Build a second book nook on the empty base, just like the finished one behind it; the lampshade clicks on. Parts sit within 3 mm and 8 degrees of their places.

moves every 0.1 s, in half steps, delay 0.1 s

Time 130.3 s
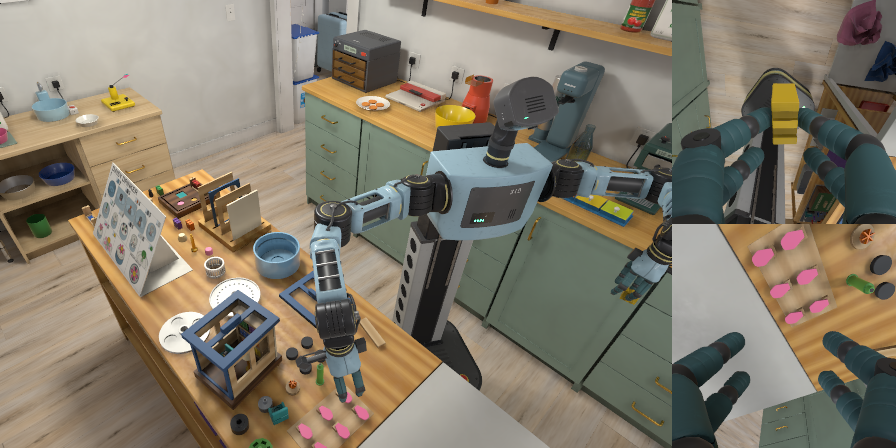C539 R512708378514599504472500596060t519462631i519538631m481538631r481462631e502660453 L700702441488599509438499422013t519515631i519486631m481475631r481525631e742659504

hold
hold
hold
hold
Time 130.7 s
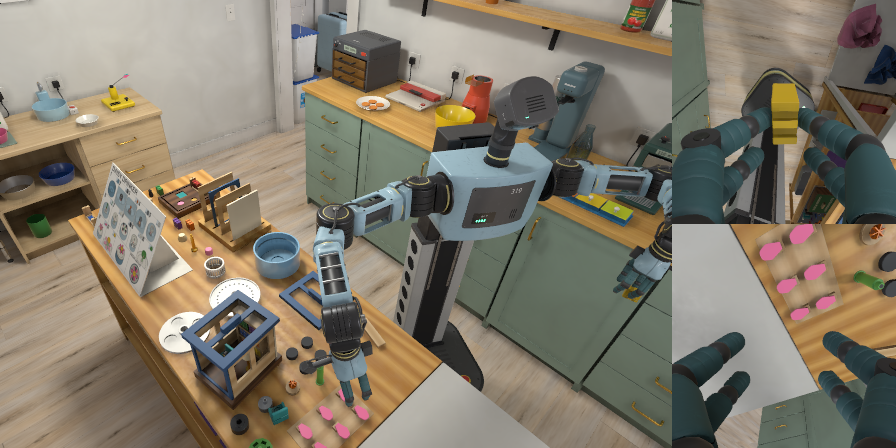C539 R512708377515599503471501596060t519462631i519538631m481538631r481462631e504660451 L700701442489599508438499421013t519515631i519486631m481475631r481525631e743659504

hold
hold
hold
hold
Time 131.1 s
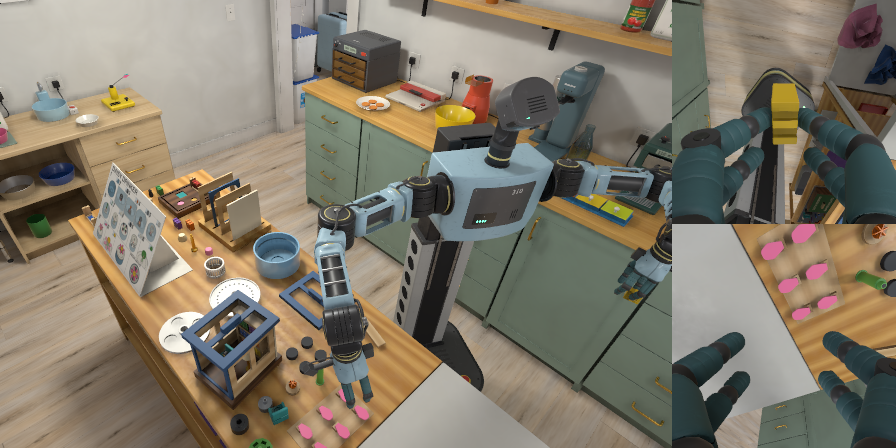C539 R513708376514599504471500596060t519462631i519538631m481538631r481462631e504660451 L701702441488599508438499421013t519515631i519486631m481475631r481525631e743659504

hold
hold
R487516503499514502500
R470536505497530501500
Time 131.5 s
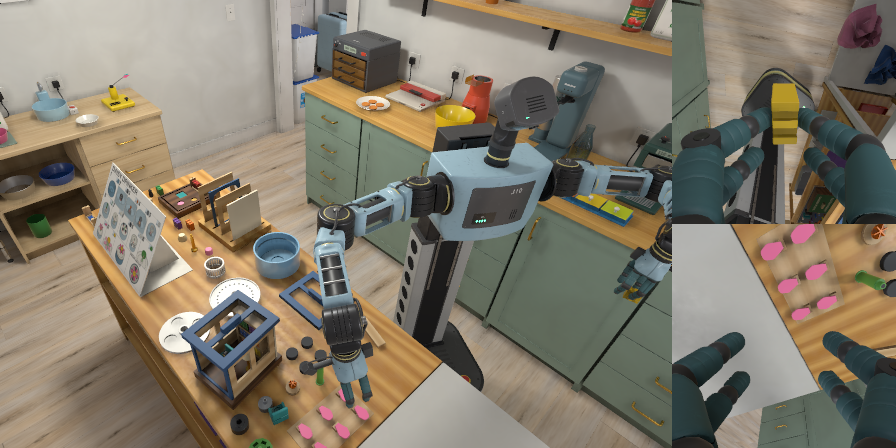C539 R513708376514599504472501596060t519462631i519538631m481538631r481462631e504660451 L700701441488599508438499421013t519515631i519486631m481475631r481525631e743659504

R444564507497554501500
R428582508496568500500
R424584508496572500500
R431574507496564500500
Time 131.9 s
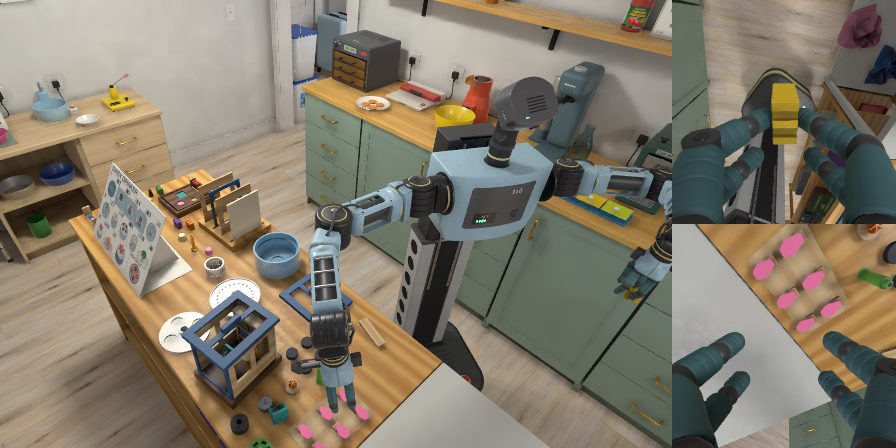C539 R506717376514599499496501600060t519462631i519538631m481538631r481462631e502662454 L700701442488599508438499421013t519515631i519486631m481475631r481525631e743659504

R443558506496554500500
R452548507496548498500
R455542508496544498500
R456540511496542498500
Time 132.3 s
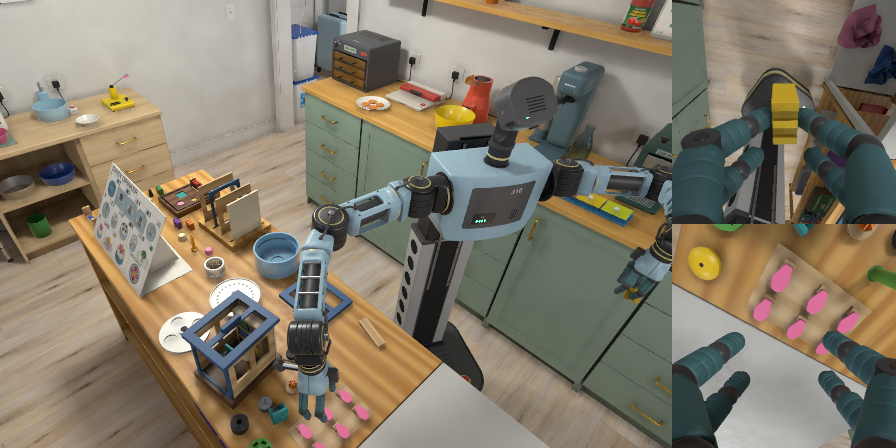C539 R495728377514599493530503595060t519462631i519538631m481538631r481462631e500664456 L700701441488599508438499421013t519515631i519486631m481475631r481525631e743659504

R453540512496542498500
R450542515497546496500
R443546518496552494500
R438548524495556493500
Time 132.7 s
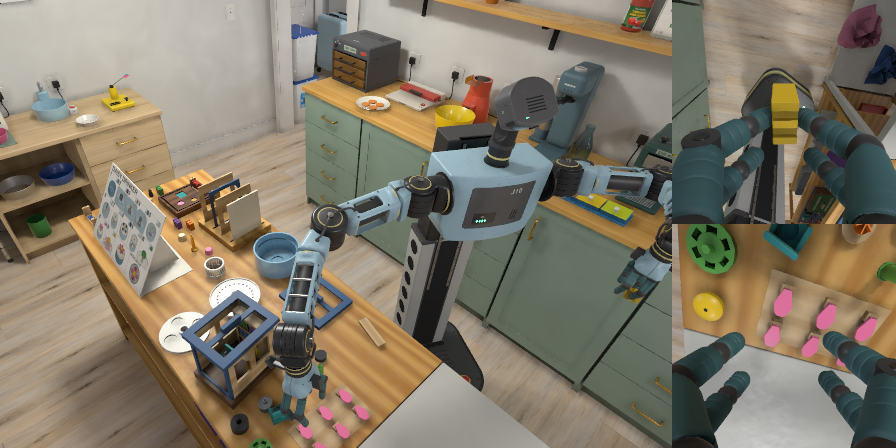C539 R487735378513598488552504585060t519462631i519538631m481538631r481462631e500666458 L700701442488599508438499421013t519515631i519486631m481475631r481525631e743659504

R438548529495558493500
R441542531495556493500
R449534530495550493500
R459526528496542494500
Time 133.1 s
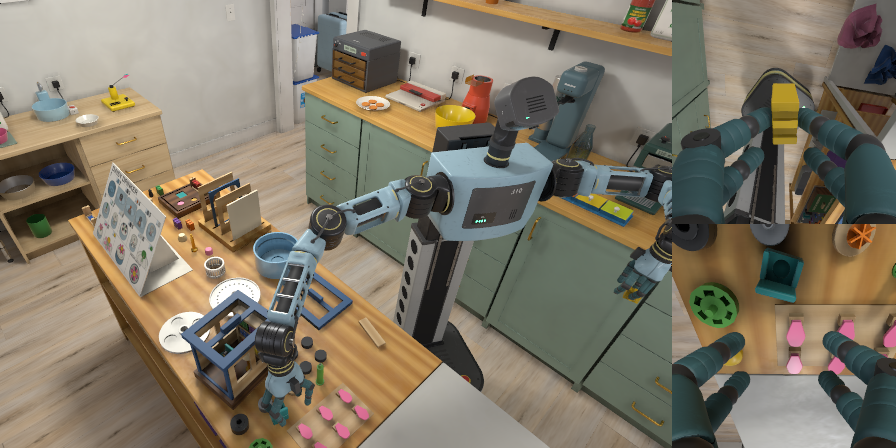C539 R477744382513597481577502564060t519462631i519538631m481538631r481462631e499668460 L700701442488599508438499421013t519515631i519486631m481475631r481525631e743659504

R472516519498528495500
hold
hold
hold
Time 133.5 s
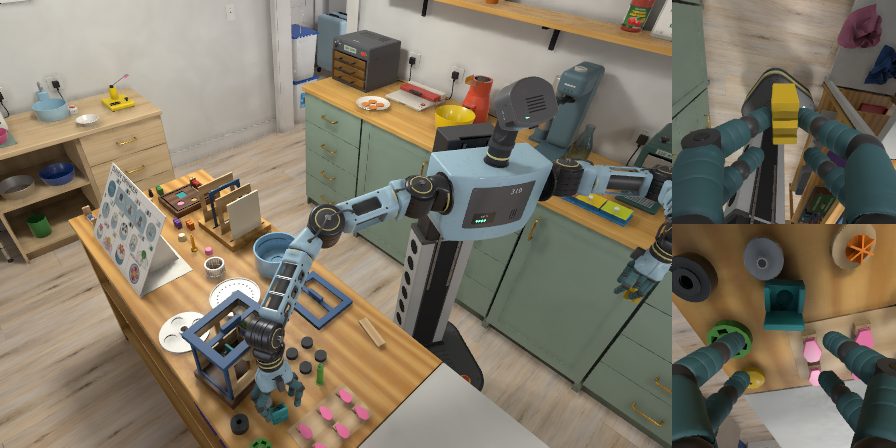C539 R471747385512597477588500548060t519462631i519538631m481538631r481462631e498668462 L700701442488599508438499421013t519515631i519486631m481475631r481525631e743659504

hold
R503514504500502500500
R502532505500506500500
R501546507
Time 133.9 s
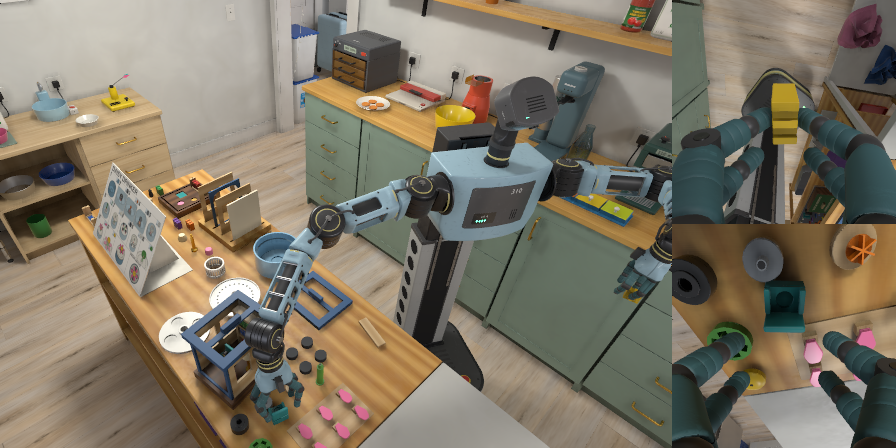C539 R471749385512597477588500547060t519462631i519538631m481538631r481462631e498668462 L700701442488599508438499421013t519515631i519486631m481475631r481525631e743659504

R502550505499504502500
R502548505499502502500
R501546503
R501540503
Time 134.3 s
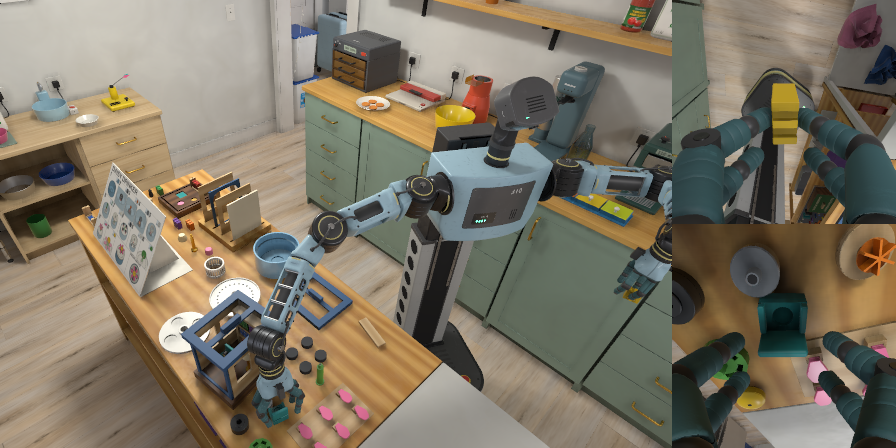C539 R471757386511597477589500545060t519462631i519538631m481538631r481462631e499671459 L700701441488599508438499421013t519515631i519486631m481475631r481525631e743659504

R501532503
R501520503
hold
hold
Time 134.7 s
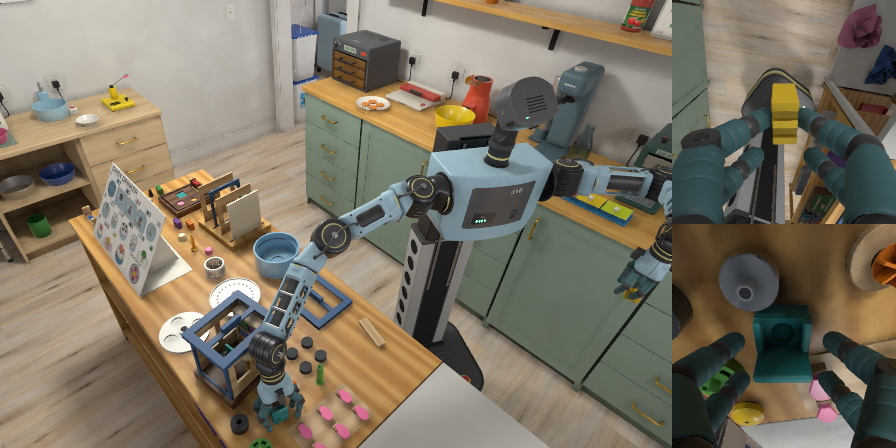C539 R471762386511597477589500545060t519462631i519538631m481538631r481462631e501674457 L700701441488599508438499421013t519515631i519486631m481475631r481525631e743659504

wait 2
Rt500512500i500489500
hold
Ri500489500
Rt500504500
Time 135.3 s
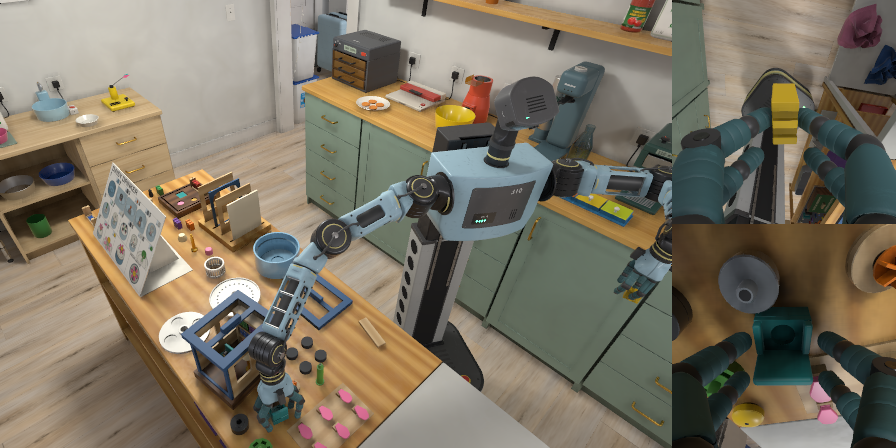C539 R471763386511597477589501545045t519470631i519532631m481538631r481462631e501674457 L700701441488599508438499421013t519515631i519486631m481475631r481525631e743659504

Rt500503500i500495500
Rt500504500i500493500
Rt500506499i500490499
Rt500507499i500488498
Rt500508498i500487497
Rt500509498
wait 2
R505476496
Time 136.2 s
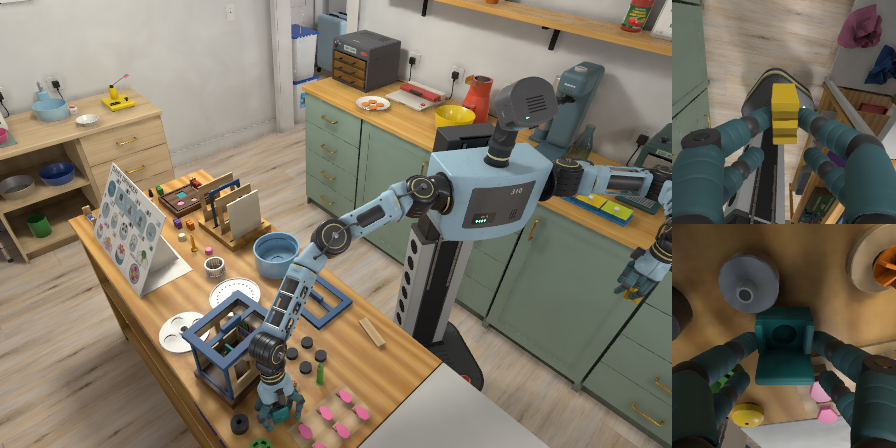C539 R471763386511597477589501545037t519474631i519527632m481538631r481462631e501674457 L700701442488599508438499421013t519515631i519486631m481475631r481525631e743659504

R507454490
R515430483500496500500
R522418480502492501500
R529416479501488503500
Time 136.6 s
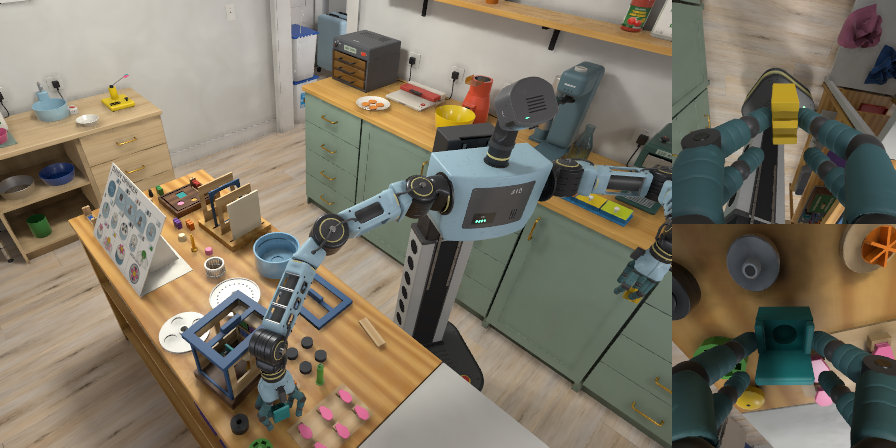C539 R472755384511597477589500546037t519474631i519527632m481538631r481462631e500672458 L700701441488599508438499421013t519515631i519486631m481475631r481525631e743659504

R536420478501484503500
R546426481502476505500
R557432482504466506500
R578438484505452507500
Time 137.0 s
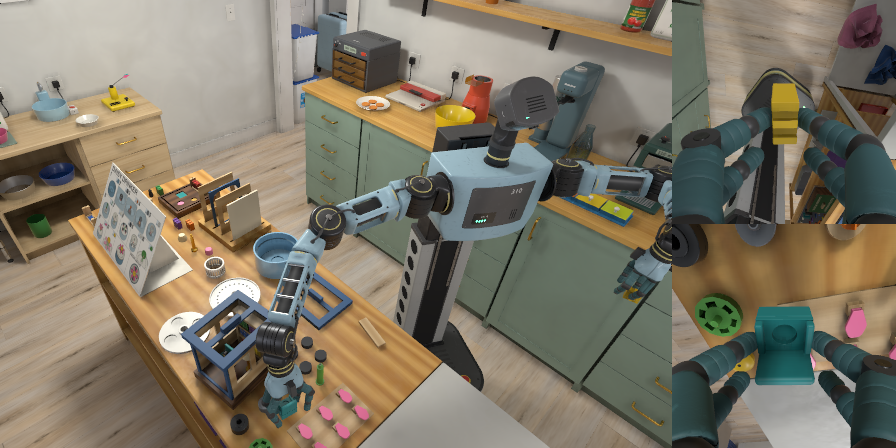C539 R479742380511597479584502555037t519474631i519527632m481538631r481462631e498668460 L700701442488599508438499421013t519515631i519486631m481475631r481525631e743659504

R600442489505438507500
R625448497508422506500
R644450509508414506500
R654454523509412505500
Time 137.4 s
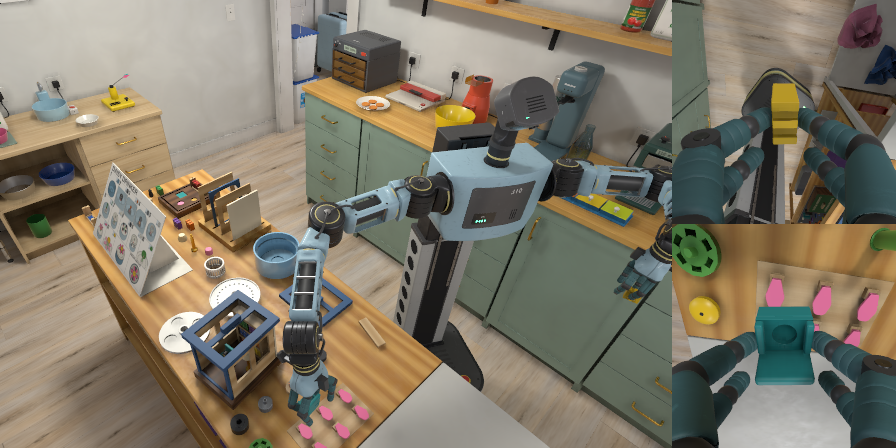C539 R495733378513598487559503581037t519474631i519527632m481538631r481462631e498666461 L700701441488599508438499421013t519515631i519486631m481475631r481525631e743659504

R657452536508414502500e500488496
R655452548507418499500e499488497
R650450557506420496500e501490494
R648450567507422495500e504492493
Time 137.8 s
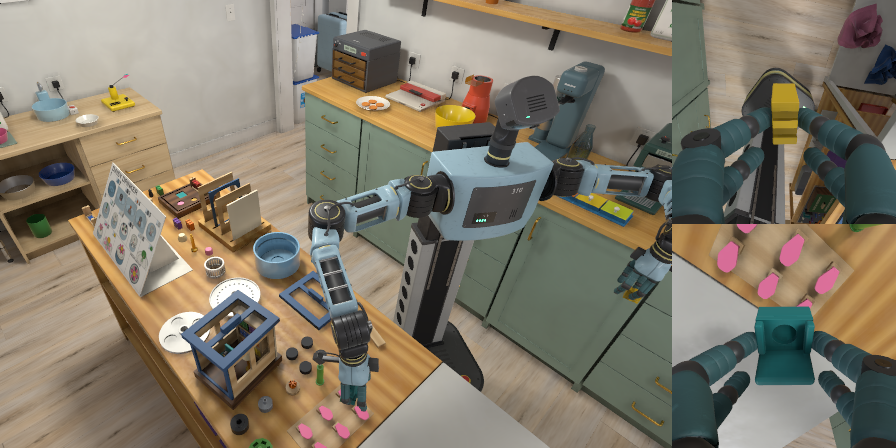C539 R521726384514599498514500599037t519474631i519527632m481538631r481462631e498664460 L700701442488599508438499421013t519515631i519486631m481475631r481525631e743658504

R646448571506426492500e506490488 Le500500500
R642446573506430492500
R640446577505434491500
R638442578505440489500
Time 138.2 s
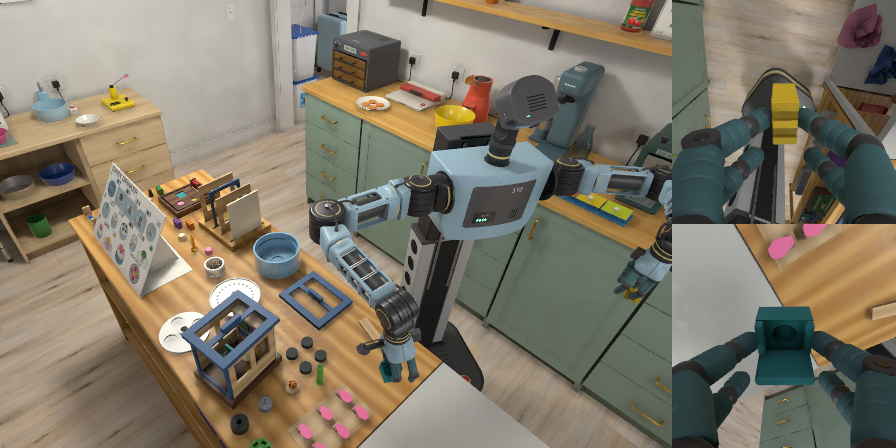C539 R545717395515599506472498596037t519474631i519527632m481538631r481462631e499662459 L700701442488599508438499421013t519515631i519486631m481475631r481525631e743658504

R637440579505442489500
R633438578505446489500e529480457
R624438573505448489500
R602446564505456489500
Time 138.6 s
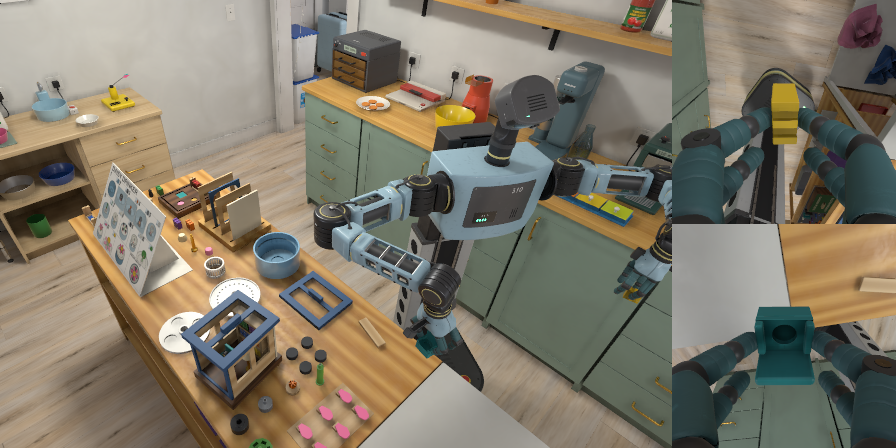C539 R567707408516598513443499582037t519474631i519527632m481538631r481462631e502661454 L700701442488599508438499421013t519515631i519486631m481475631r481525631e743658504

R577458551505466491500
R546474533504478493500
hold
hold
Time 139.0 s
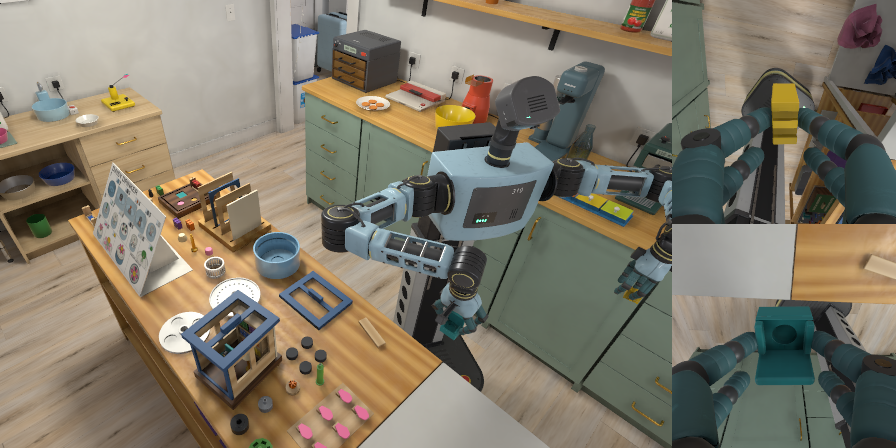C539 R579700415517597518428500570037t519474631i519527632m481538631r481462631e506658448 L701701442488599508438499421013t519515631i519486631m481475631r481525631e743659504

hold
hold
B499500500
B497498500
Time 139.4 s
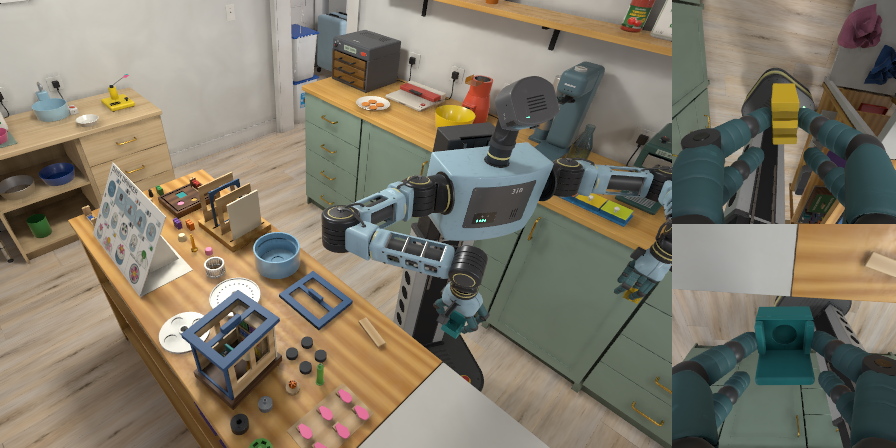C539 R580700415518597519428500569037t519474631i519527632m481538631r481462631e507657447 L700701442488599508438499421013t519515631i519486631m481475631r481525631e743659504

B494496500
B490494500
B486492500
B483490500
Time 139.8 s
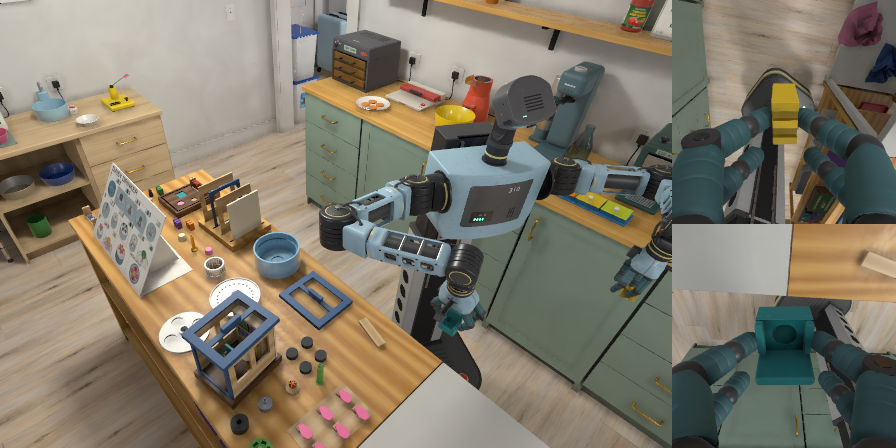C539 R577700418518597519428500569037t519474631i519527632m481538631r481462631e505658449 L698702444488599508438499421013t519515631i519486631m481475631r481525631e741659506

B480488500
B476486499
B473485499
B470483499
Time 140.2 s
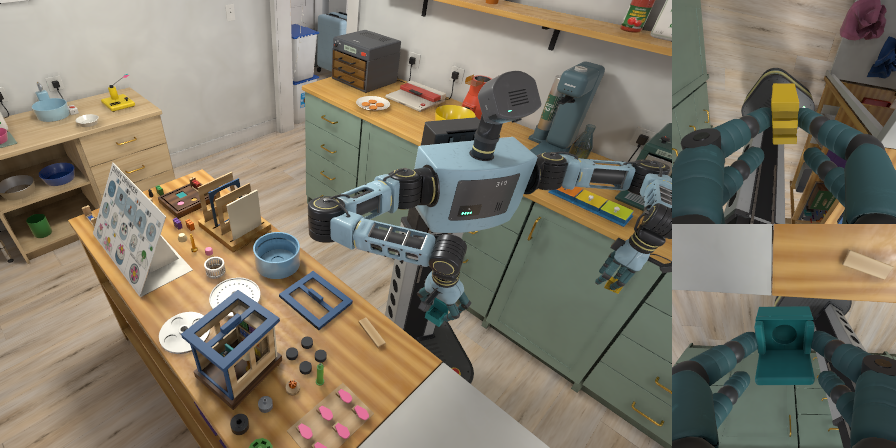C539 R570700425518597519428500569037t519474631i519527632m481538631r481462631e498658456 L691702451488599508438499421013t519515631i519486631m481475631r481525631e734659513

B467481500
B464479500
B461477500
B458475499
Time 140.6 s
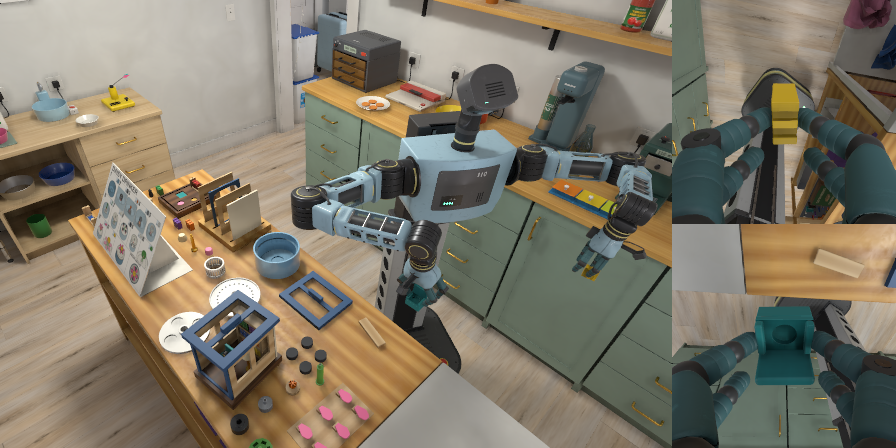C539 R559700437518597519428500569037t519474631i519527632m481538631r481462631e487658468 L680701463488599508438499421013t519515631i519486631m481475631r481525631e723659524

B455474499
B453473499
B450471499
B448470499
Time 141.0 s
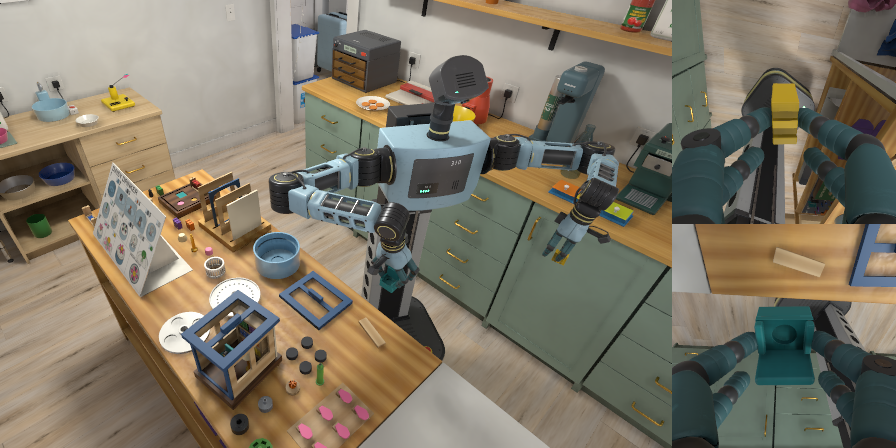C539 R541700456518597519428500569037t519474631i519527632m481538631r481462631e468658488 L662701481488599508438499422013t519515631i519486631m481475631r481525631e704659544

B446468500
B444467500
B441466499
B440466499
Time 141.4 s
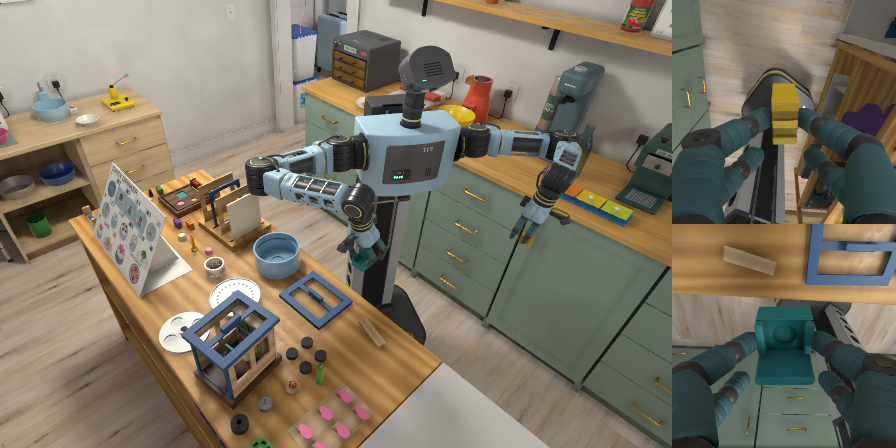C539 R524700473518597519428500570037t519474631i519527632m481538631r481462631e454658503 L646702498488599508438499422013t519515631i519486631m481475631r481525631e690659558

B438464499
B437463499
B436463499
B435462499
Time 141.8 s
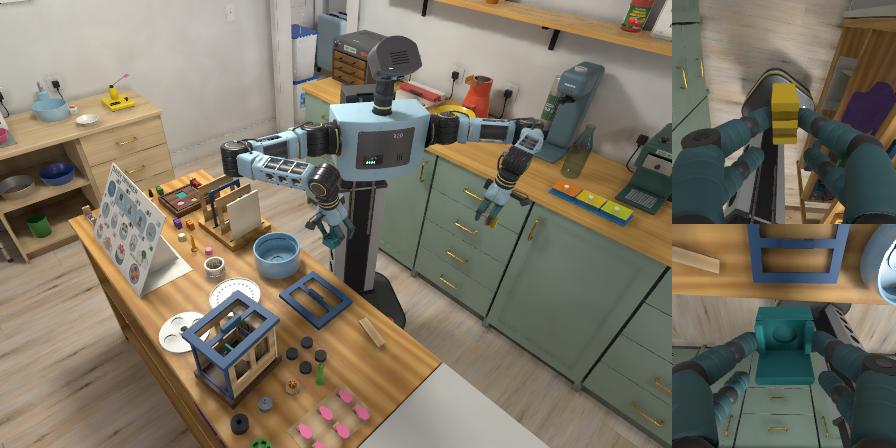C539 R503700495518597519428500570037t519474631i519527632m481538631r481462631e433658525 L625701520488599508438499422013t519515631i519486631m481475631r481525631e670659580

B434461499
B433461499
B432461499
B432461499
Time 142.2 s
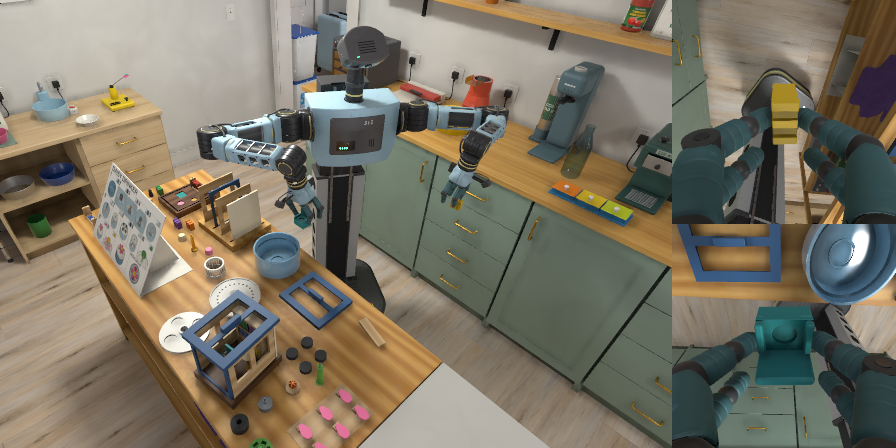C539 R481700519518597519429500570037t519474631i519527632m481538631r481462631e411658549 L602701544488599508437499422013t519515631i519486631m481475631r481525631e648659602

B432460499
B432460499
B431460499
B432461499
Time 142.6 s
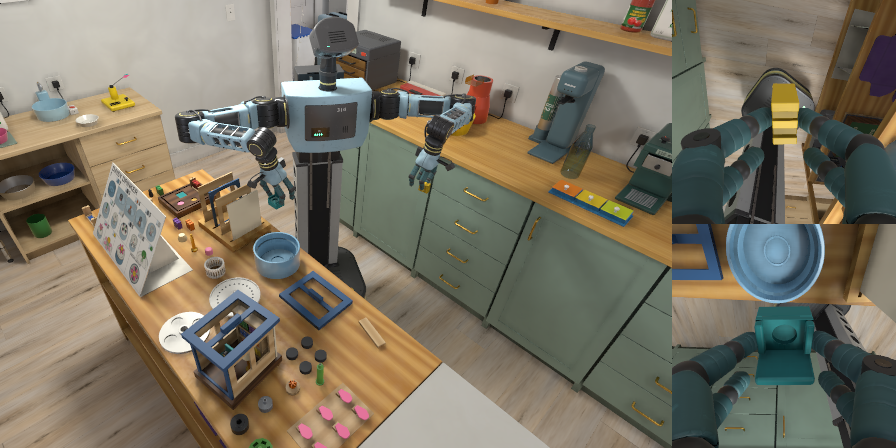C539 R458700543518597519429500570037t519474631i519527632m481538631r481462631e388658573 L579701568488599509437499422013t519515631i519486631m481475631r481525631e625659626

B433461499
B434461499
B434462499
B435463499
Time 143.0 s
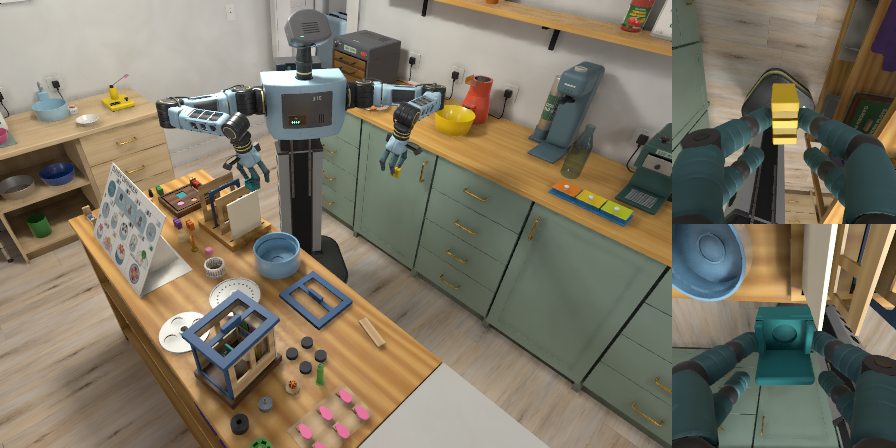C539 R435700568518597518429500570037t519474631i519527632m481538631r481462631e366658598 L557701592488599508437499422013t519515631i519486631m481475631r481525631e603659650

B436463499
B438464499
B439465500
B441466500
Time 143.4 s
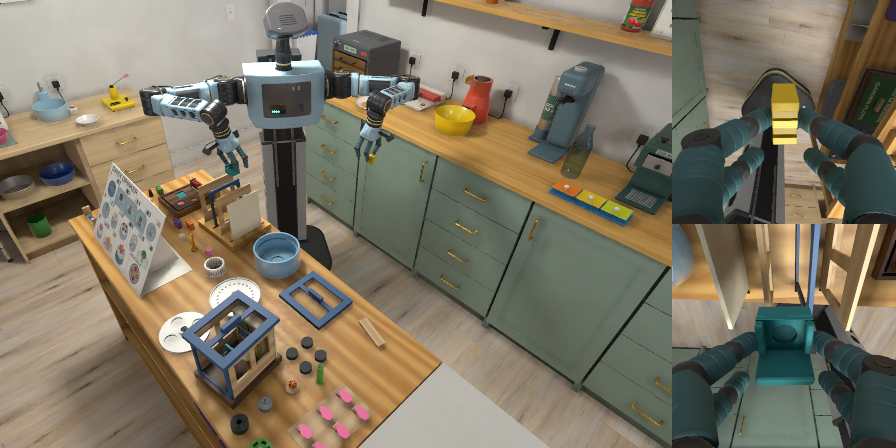C539 R414700591518597518429500571037t519474631i519527632m481538631r481462631e345658621 L536701614489599508437499423013t519515631i519486631m481475631r481525631e582659673

B443466499
B445468499
B447469499
B449471499
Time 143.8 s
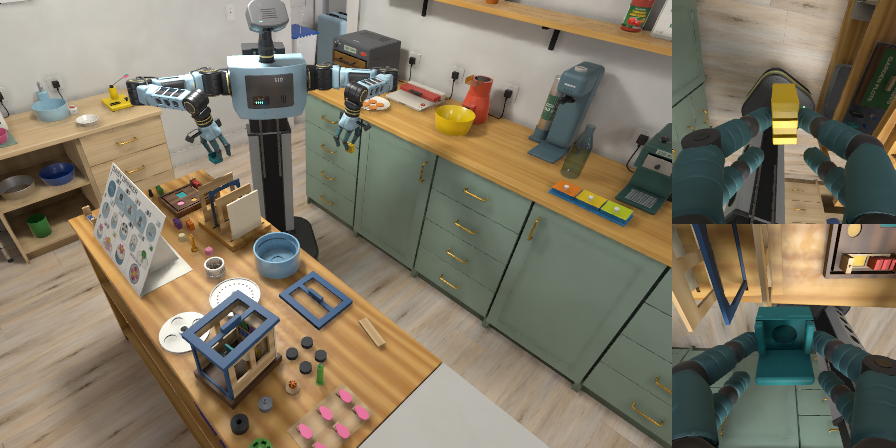C539 R395700611518597518429500571037t519474631i519527632m481538631r481462631e326658642 L517701634489599509437499423013t519515631i519486631m481475631r481525631e563659693

B452472499
B455474500
B457475500
B460476499
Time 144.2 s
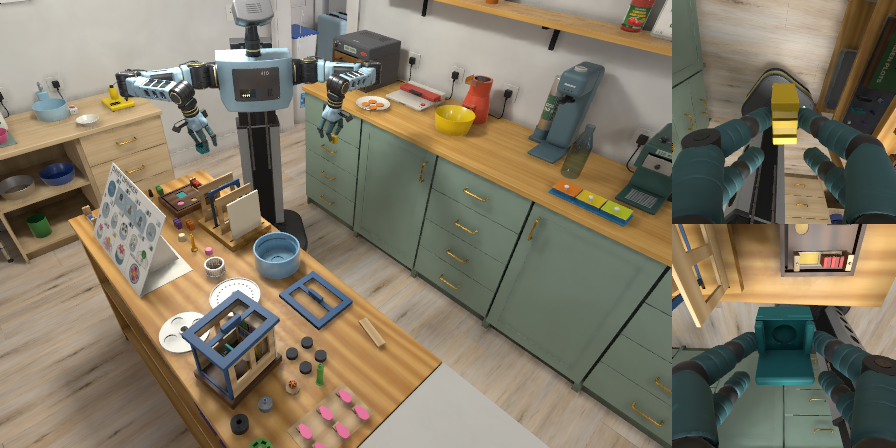C539 R380700628518597518429500571037t519474631i519527632m481538631r481462631e310658660 L501701651489599509436499423013t519515631i519486631m481475631r481525631e547659710

B463478499
B466480500
B468482500
B472484499
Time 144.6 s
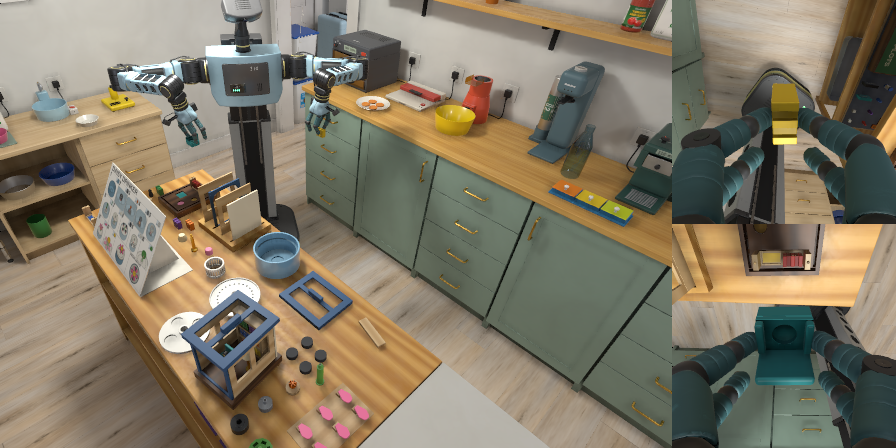C539 R368700641518597518429500571037t519474631i519527632m481538631r481462631e297658673 L489701664489599509436499423013t519515631i519486631m481475631r481525631e534659724

B475486499
B478487500
B482489500
B486491500
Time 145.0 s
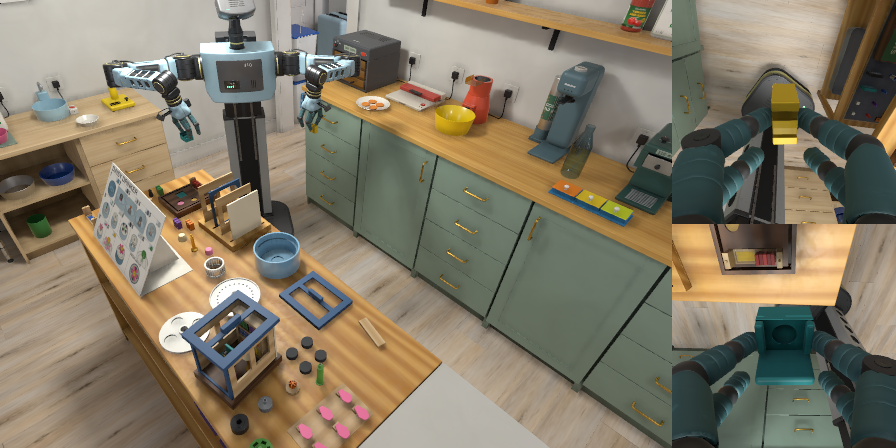C539 R360700650518597518430500571037t519474631i519527632m481538631r481462631e289658683 L481701673489599509436499423013t519515631i519486631m481475631r481525631e526659733

B489494500
B492496500
B495498500
B498497500
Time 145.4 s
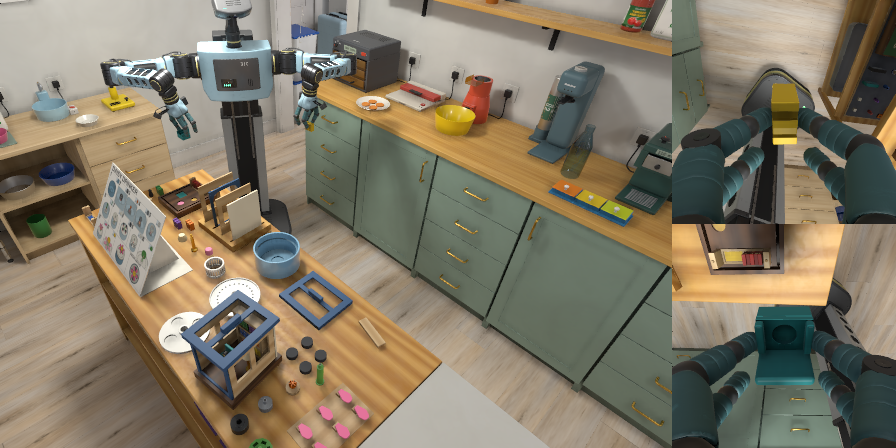C539 R356700654518597518430500571037t519474631i519527632m481538631r481462631e285658687 L478701677489599509436499423013t519515631i519486631m481475631r481525631e522659737

B500495500
B500493500
B500495500
hold
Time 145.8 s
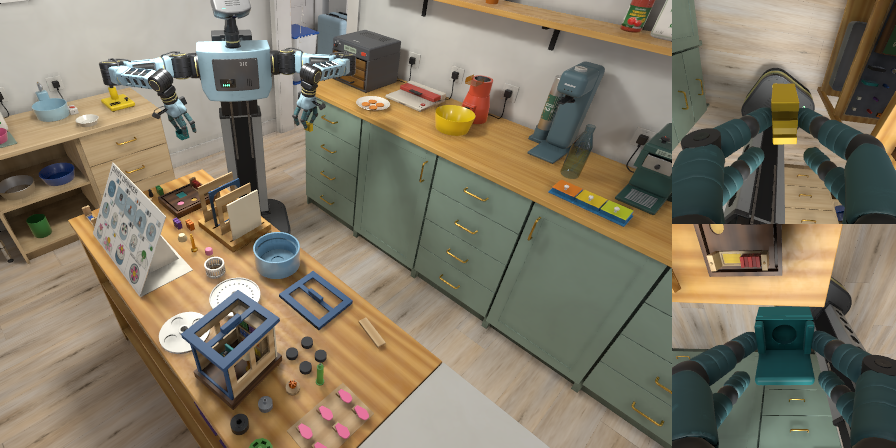C539 R355700653518597518430500571037t519474631i519527632m481538631r481462631e283658687 L476702676488599509436499423013t519515631i519486631m481475631r481525631e520659738

B500498500
hold
B500497500
B500496499
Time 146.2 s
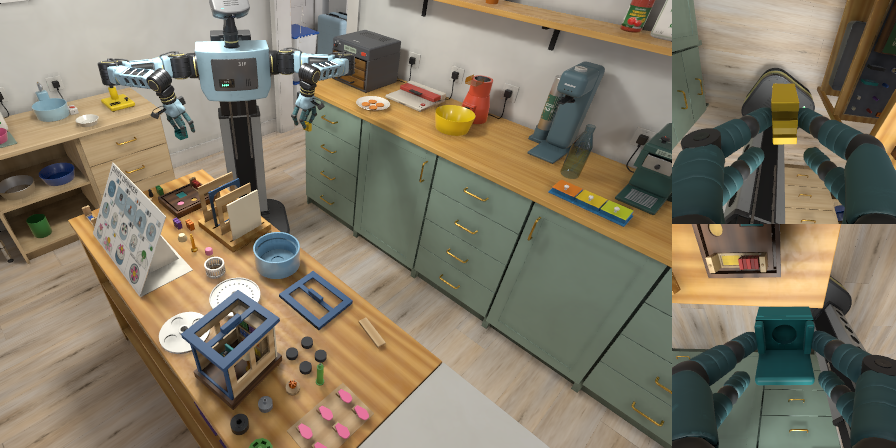C539 R354700654518597518430500571037t519474631i519527632m481538631r481462631e282658687 L475701676488599509436499423013t519515631i519486631m481475631r481525631e519659737

B500494499
B499494500
B499493500
B500492500
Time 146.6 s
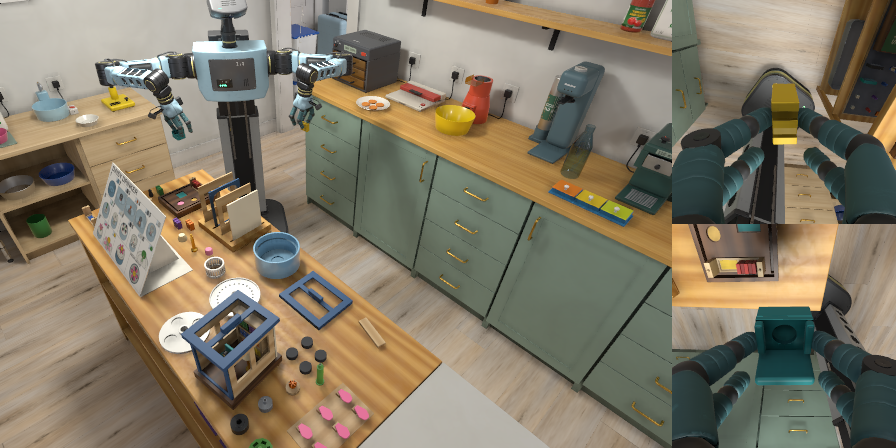C539 R351700653518597518430500571037t519474631i519527632m481538631r481462631e280658687 L473701676489599509436499423013t519515631i519486631m481475631r481525631e517659737

B500492500
B500491500
B499491500
B500490500
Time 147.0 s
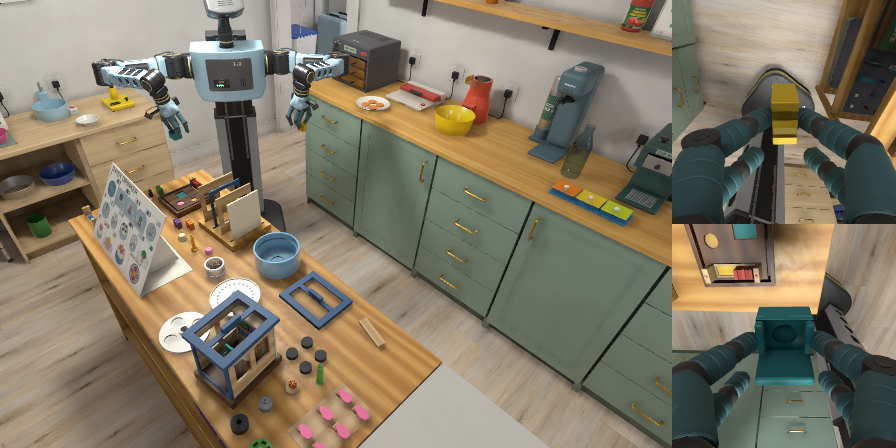C539 R347700652518597518430500571037t519474631i519527632m481538631r481462631e275658686 L469702675489599509436499423013t519515631i519486631m481475631r481525631e513659736

B500490500
B500489499
B499489499
B499489500
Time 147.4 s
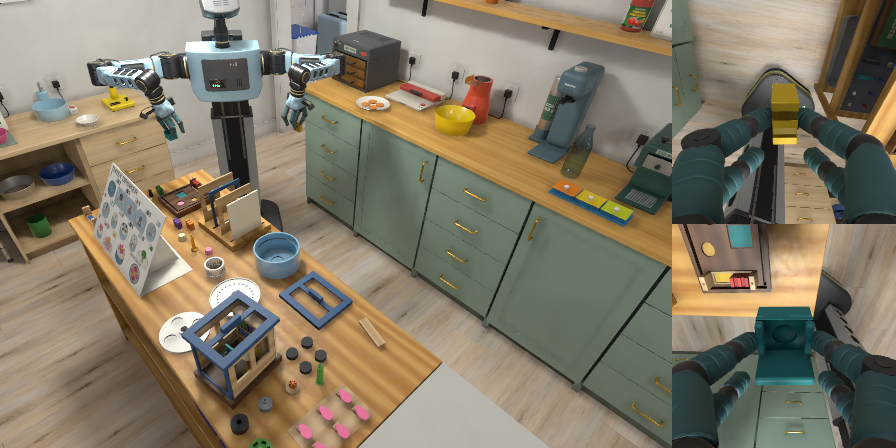C539 R343700652518597518430500571037t519474631i519527632m481538631r481462631e272658686 L465701674489599509436499423013t519515631i519486631m481475631r481525631e509659736

B499489500
B500489500
B500489500
B500489500
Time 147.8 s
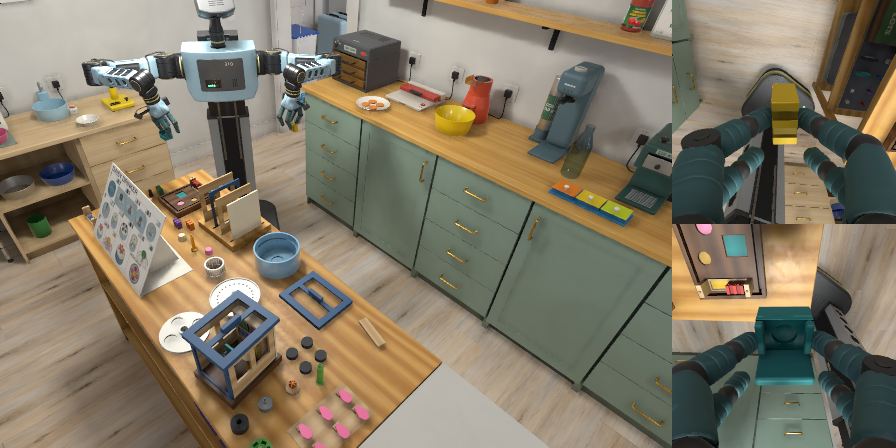C539 R339700651518597518430500571037t519474631i519527632m481538631r481462631e267658685 L460701674489599509436499423013t519515631i519486631m481475631r481525631e505659735

B499489500
B499490500
B499490500
B500491499
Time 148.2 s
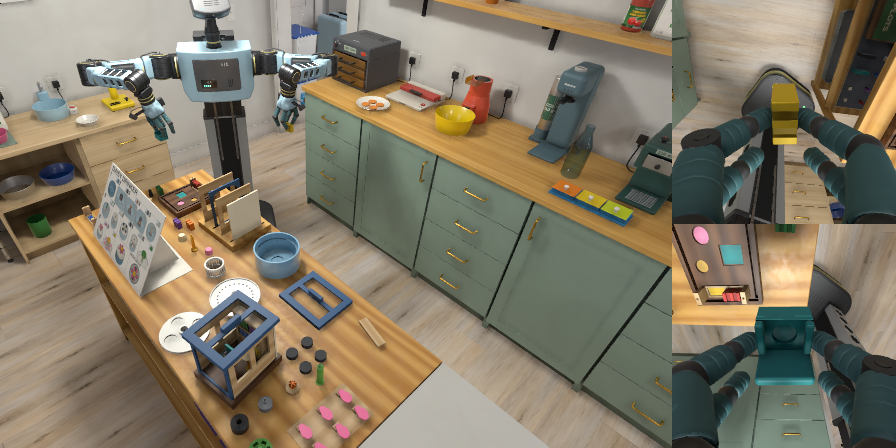C539 R334700650518597518430500571037t519474631i519527632m481538631r481462631e263658685 L456701673489599509436499423013t519515631i519486631m481475631r481525631e500659734

B500491499
B500492500
B500492500
B500493500
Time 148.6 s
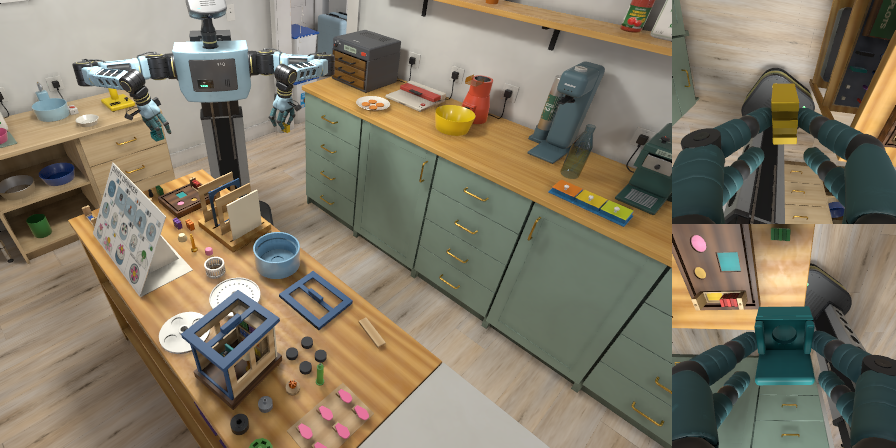C539 R330700650518597518430500571037t519474631i519527632m481538631r481462631e259658684 L452701672489599509436499423013t519515631i519486631m481475631r481525631e497659733

B499494500
B499495500
B500496500
hold
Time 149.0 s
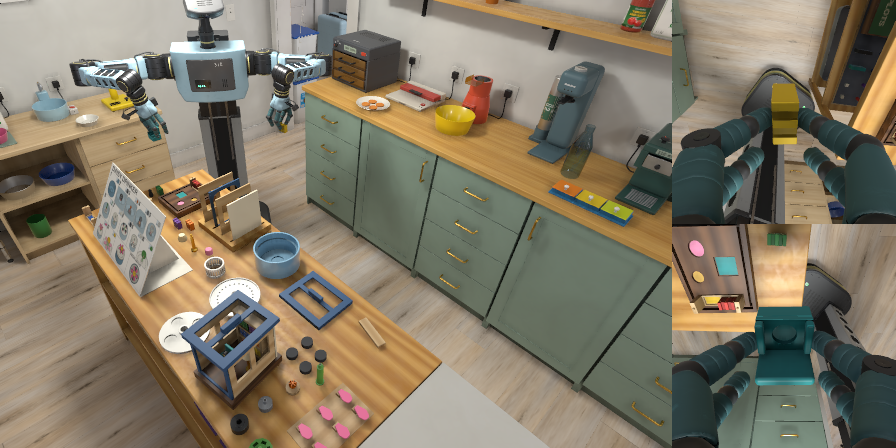C539 R328700650518597518430500571037t519474631i519527632m481538631r481462631e256658684 L450701672489599509436499423013t519515631i519486631m481475631r481525631e494659733

B500498500
hold
hold
hold
